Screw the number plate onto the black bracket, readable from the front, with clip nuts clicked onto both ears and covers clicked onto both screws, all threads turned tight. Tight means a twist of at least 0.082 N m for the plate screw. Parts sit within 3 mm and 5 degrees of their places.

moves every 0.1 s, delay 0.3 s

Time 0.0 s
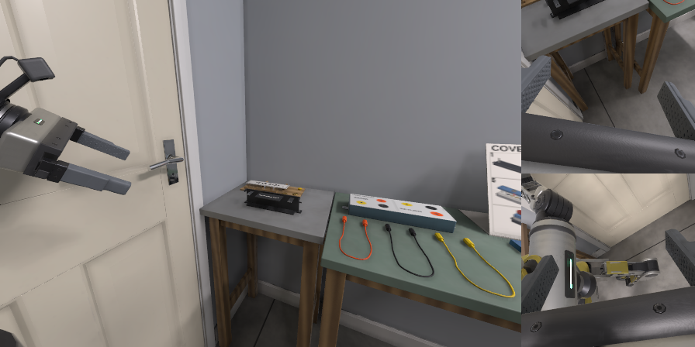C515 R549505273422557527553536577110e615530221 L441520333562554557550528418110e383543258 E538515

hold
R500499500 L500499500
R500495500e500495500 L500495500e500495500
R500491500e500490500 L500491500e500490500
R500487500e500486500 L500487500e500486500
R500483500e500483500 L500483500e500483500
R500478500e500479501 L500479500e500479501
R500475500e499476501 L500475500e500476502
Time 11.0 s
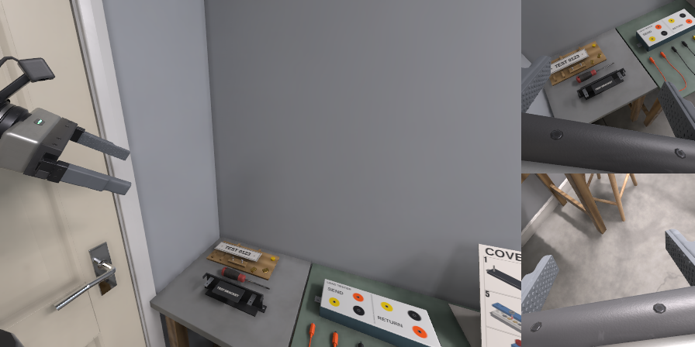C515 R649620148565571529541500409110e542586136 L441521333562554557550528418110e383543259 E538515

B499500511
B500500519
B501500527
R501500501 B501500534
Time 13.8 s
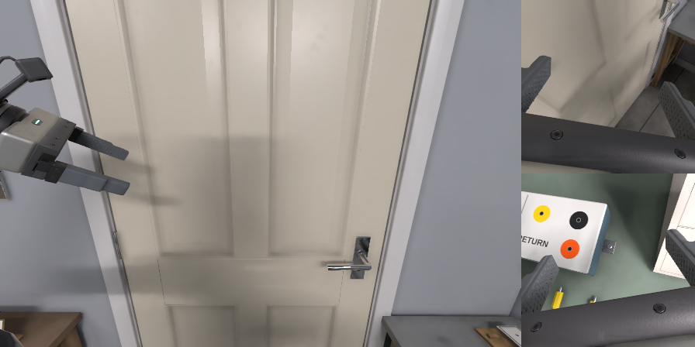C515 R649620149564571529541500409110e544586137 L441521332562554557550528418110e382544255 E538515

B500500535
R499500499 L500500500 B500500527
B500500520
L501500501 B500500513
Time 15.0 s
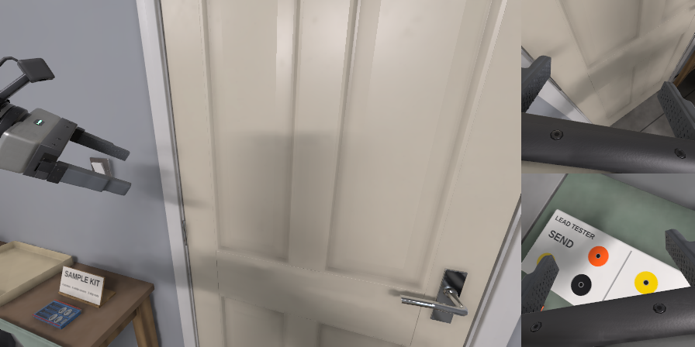C515 R649620149565570529541500409110e545586139 L441521332562554557550528418110e384543258 E538515

B556503554
B549502548
B539502538
B526501525
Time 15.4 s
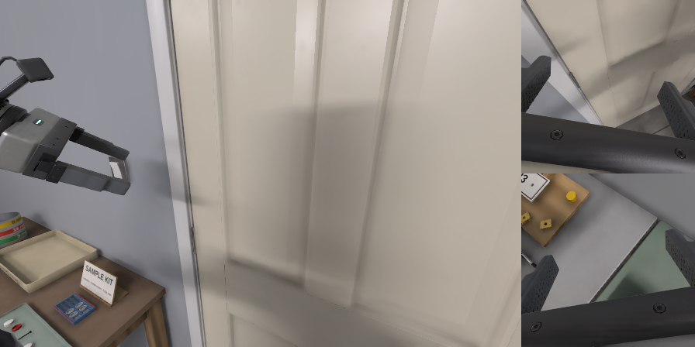C515 R649620149564571529541500409110e545586139 L441521332562554557550528418110e384543258 E538515

B512500512
R498499497 L499500498
hold
L500500500
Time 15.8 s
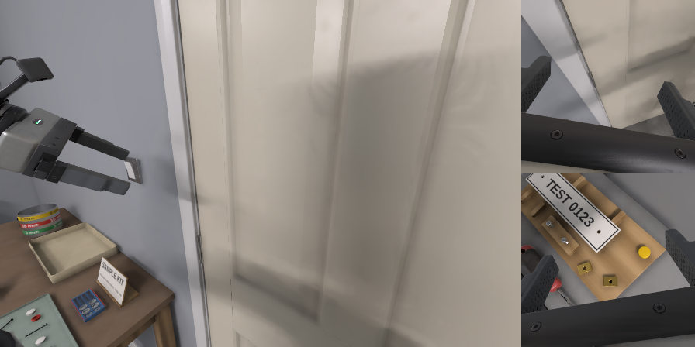C515 R649620149564571529541500409110e542585135 L441521332562554557550528418110e383543257 E538515

hold
hold
hold
hold
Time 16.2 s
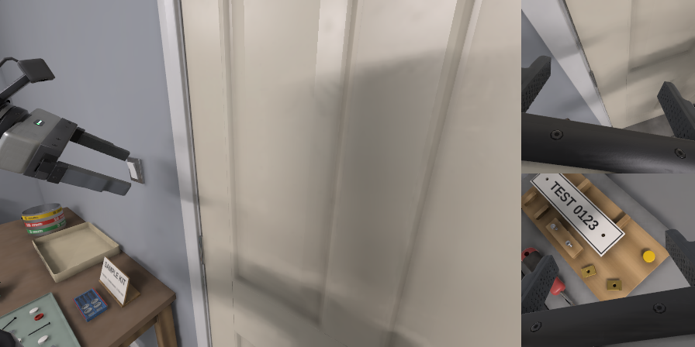C515 R649620148565571529541500409110e542585135 L441521333562554557550528418110e383543258 E538515

E488505
E463515
E430528
E398542
E373552
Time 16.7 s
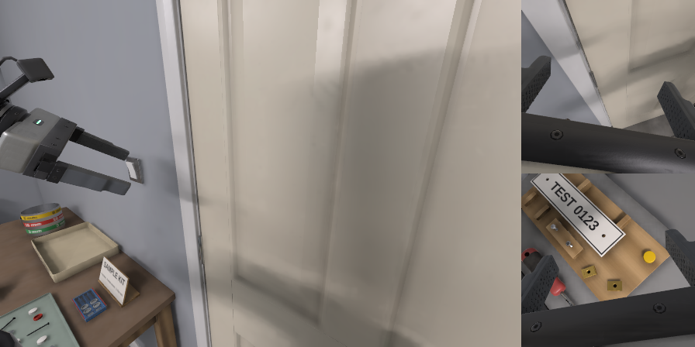C516 R651620152564571531543500410110e544585137 L438520331561554558552528420110e382543255 E536516

E359558
E358558
E370553
E393544
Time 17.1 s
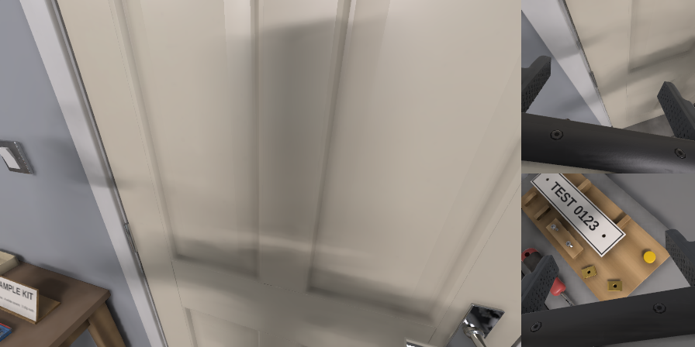C526 R669616225545571555578500437110e578581165 L400516295530554579582528450110e382539203 E511526

E425530
hold
hold
hold
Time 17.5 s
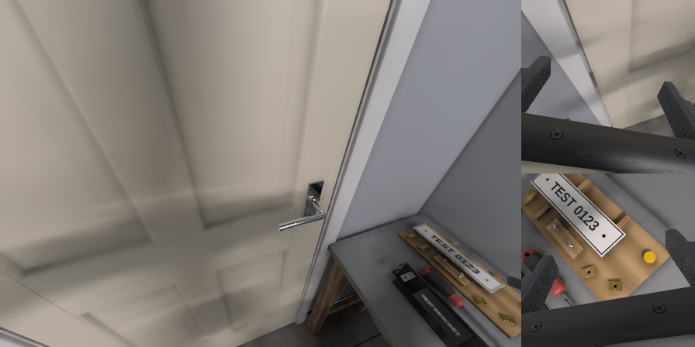C539 R646611314509571570599500486110e600576216 L379512235485554583596528500110e412534146 E480539

hold
hold
hold
hold
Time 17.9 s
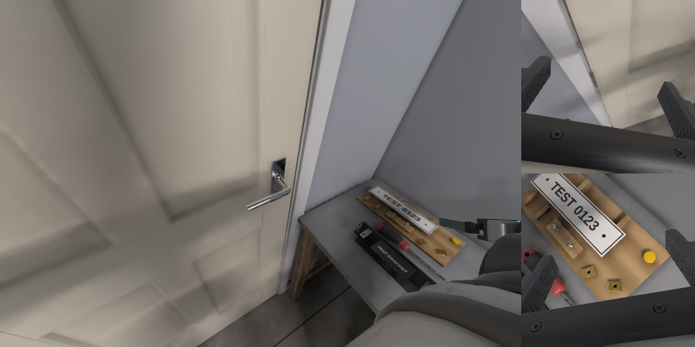C541 R636610329502571571600500496110e601576227 L379511224476554581596528509110e421533139 E474541

R500503499498506500460
R501506499496513500460
R501509498495522501460
R501512497494528502460
R501513497493532503500
R501514496492535504500e486526524
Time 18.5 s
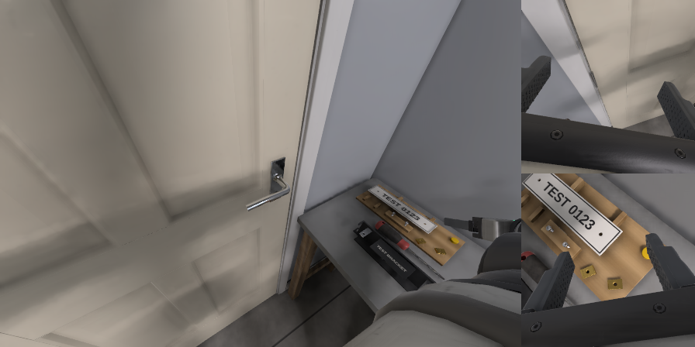C541 R637612328512573567599500483055e599577227 L379511224476554581596528509110e421533139 E474541

R500514495493536505500
R499514494494536506500e495515528
R498514494494536507500e508501525
R497514494495536507500e516493524
